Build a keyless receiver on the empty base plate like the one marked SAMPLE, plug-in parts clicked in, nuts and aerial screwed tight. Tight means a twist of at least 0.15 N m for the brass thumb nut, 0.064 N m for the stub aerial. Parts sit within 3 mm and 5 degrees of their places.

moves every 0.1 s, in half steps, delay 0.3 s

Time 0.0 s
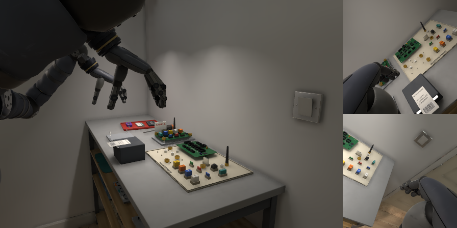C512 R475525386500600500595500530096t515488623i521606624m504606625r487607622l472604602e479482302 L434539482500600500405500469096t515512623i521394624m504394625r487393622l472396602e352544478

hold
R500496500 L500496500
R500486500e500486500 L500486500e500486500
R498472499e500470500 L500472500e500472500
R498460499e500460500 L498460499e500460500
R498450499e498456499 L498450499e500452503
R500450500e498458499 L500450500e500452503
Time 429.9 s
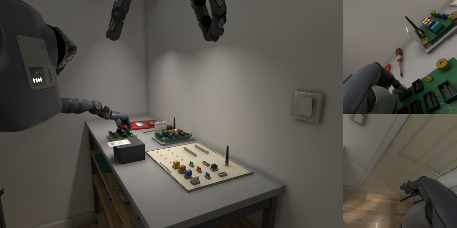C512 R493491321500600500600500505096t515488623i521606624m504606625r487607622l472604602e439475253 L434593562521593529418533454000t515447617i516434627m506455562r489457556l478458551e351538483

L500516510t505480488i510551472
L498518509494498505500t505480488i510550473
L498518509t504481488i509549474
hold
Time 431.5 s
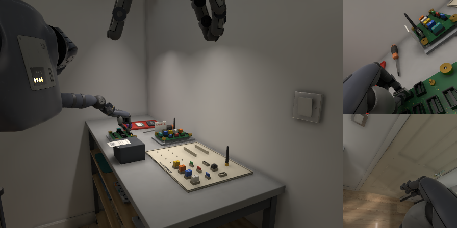C512 R493491322500600500600500505096t515488623i521606624m504606625r487607622l472604602e439475253 L435592563513598517415520451000t515454621i515439627m506455562r489457556l478458551e353534489

Lt500490496
Li502519493
Lt501487495i502520493
L500498503t501486494i501521492
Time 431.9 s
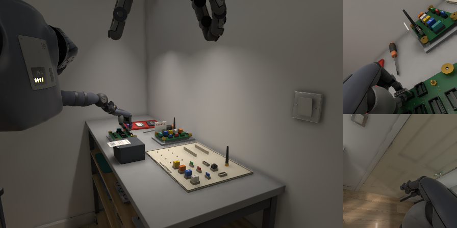C512 R493491322500600500600500505096t515488623i521606624m504606625r487607622l472604602e439475253 L436592563510598514415516450000t516456622i517441627m506455562r489457556l478458551e354533491

L500494503t501485493i501521492e502508494
Le502510494
hold
L498494503t502486494
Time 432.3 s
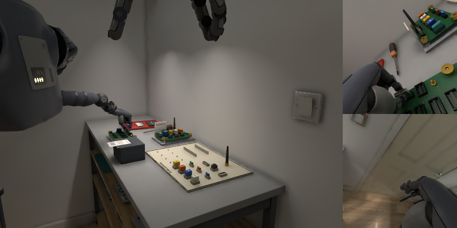C512 R493491323500600500600500505096t515488623i521606624m504606625r487607622l472604602e439475253 L436592563510599514415516450000t515456622i515441627m506455562r489457556l478458551e354533491

hold
Lt503479490i504524491
L498498503t503475487i505527489
L498500503t503481491i503521492
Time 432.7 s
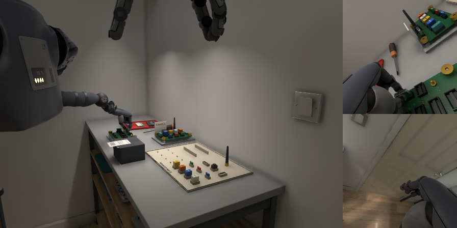C512 R493491323500600500600500505096t515488623i521606624m504606625r487607622l472604602e439475253 L436592563510599514415516449000t515457622i515441627m506455562r489457556l478458551e354534491

L500502500t499494498i498510497
Lt499502500i499500499
Lt499503500i498498499
Lt499504500i498497499
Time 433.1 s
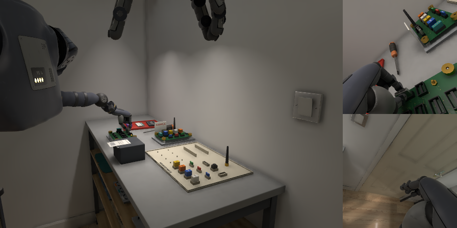C512 R493491323500600500600500505096t515488623i521606624m504606625r487607622l472604602e439475253 L435592563510598514415516449000t517456622i518440627m506455562r489457556l478458551e354534490

Lt499504500i498496500
Lt499510501i498495499m500501505r500500503l501501504
Lt499508502i499498499m500501504r500501504l500501503
Lt500507502i500500499m500501507r500502507l501502506
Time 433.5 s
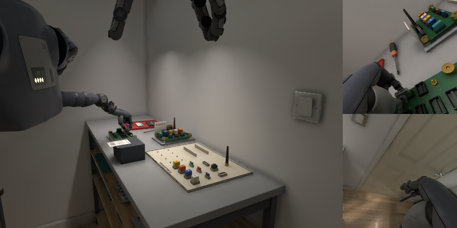C512 R493491323500600500600500505096t515488623i521606624m504606625r487607622l472604602e439475253 L435592563510598514415516449000t515460622i515437627m506455562r489457556l478458551e354534490

Lm500500504r500501504l500501503
L502498501i500502500m500500503r500499503l500500503
L503492502m500500502r500500502l500500502
L505484504499502502500t500501500m500500502r500500502
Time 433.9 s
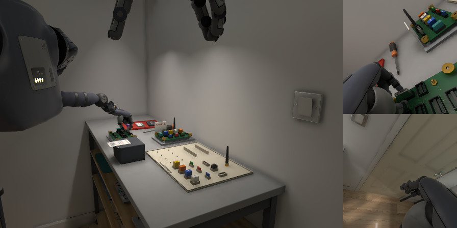C512 R493491323500600500600500505096t515488623i521606624m504606625r487607622l472604602e439475253 L435592563510598514415516449008t515469624i515435626m506457569r490459562l478461556e354534490

L504480505492506507500m500500502e512494514
L502480507486510512500m500500502r500500501l501500501e522494524
L504480508482512514500m500500502r500501501e525484537
L504480508482512514500t500496500i501505500m500500503r500501502l501500501e523474540
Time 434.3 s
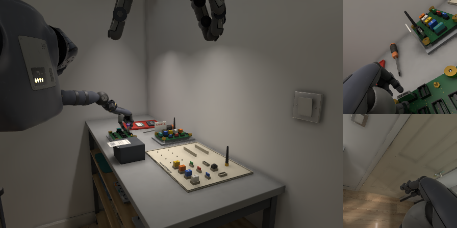C512 R493491323500600500600500505096t515488623i521606624m504606625r487607622l472604602e439475253 L436590564509599513414514450008t515470624i515436626m507457571r490459564l478461558e355533491

L502480504i501506500e513478525
L500484500496502502500t500496500i501506500
L498490499t500496500i500506500
Lt500496500i500506500
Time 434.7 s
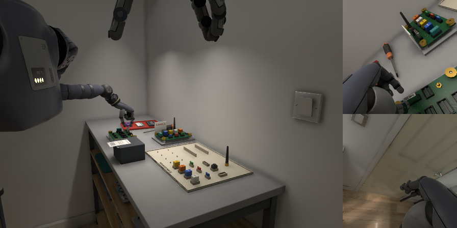C512 R493491323500600500600500505096t515488623i521606624m504606625r487607622l472604602e439475253 L437585565500600501410500457006t515469624i516438626m507457574r490460566l479461559e359530498

Lt500496500i501507499
Lt500496500
Lt500496500
Lt500496500
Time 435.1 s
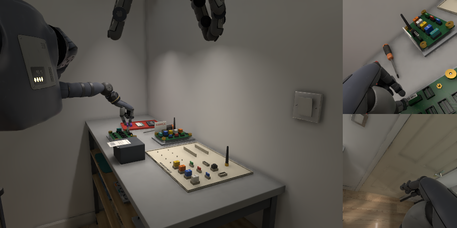C512 R493491323500600500600500505096t515488623i521606624m504606625r487607622l472604602e439475253 L436583565500600500410500457000t515463624i516447626m507457574r490460566l479461559e360528499

Lt500495500
L500508500t501495498i501505498m500500498r500500498l500500499
L499518502i501506498m500500497r500500497l500500498
L499520502m500500497l500500497
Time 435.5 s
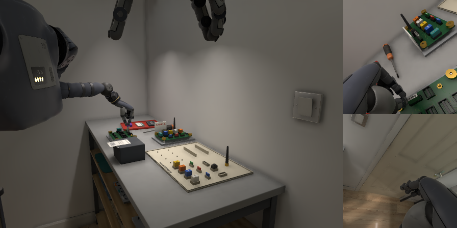C512 R493491323500600500600500505096t515488623i521606624m504606625r487607622l472604602e439475253 L436583565500600500410500457000t515461625i517448626m507457575r490460566l479461559e360528499

L500516500t500496499m500500497r500500497
L499512502m500500497l500499498
L499508502t500491497i501509497r500499498
L497512500t502481492i503519492m500499498r500499498l501499499
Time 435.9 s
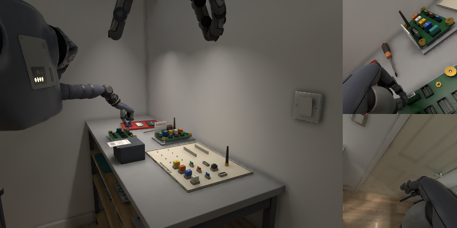C512 R493491323500600500600500505096t515488623i521606624m504606625r487607622l472604602e439475253 L436587565500600499410500457000t515460624i517449625m507457571r490460564l478461557e360530499

L498514503t504472487i506528486m500500498r500499498l501500498
L498514503m500500497r500500497l500499498
Lt503474488i504525487m500500497r500499497l500500498
Lt502484495i502513495l500500498
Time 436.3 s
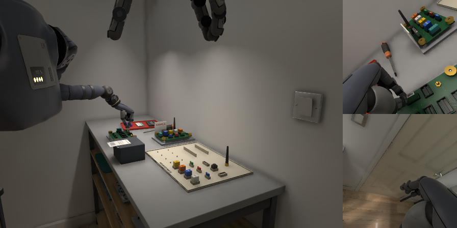C512 R493491322500600500600500505096t515488623i521606624m504606625r487607622l472604602e439475253 L436588565501600500410501457000t515459624i517451625m507456568r490459561l479459555e361530499

Lt503483494i503514494l501500499
Li502513494m500499500
L496516502t502491498i501504499m500500502r500500502l500500502
L495518504i499504499m500500504r500501503l500501503
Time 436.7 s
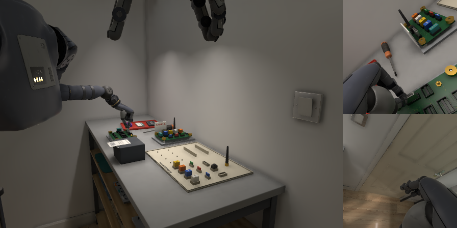C512 R493491322500600500600500505096t515488623i521606624m504606625r487607622l472604602e439475253 L436588565501600500410500457000t514460624i517451625m507456565r490458558l478459553e361530499

L496520502t504469486i500525485m500500502r500500502l500501502
L495524504t501493498i498502499m500500503r500501502l501501502
Lt504483494i502513495m500500501r500500501
Lt506470486i505525486m500500498r500500498l500499498
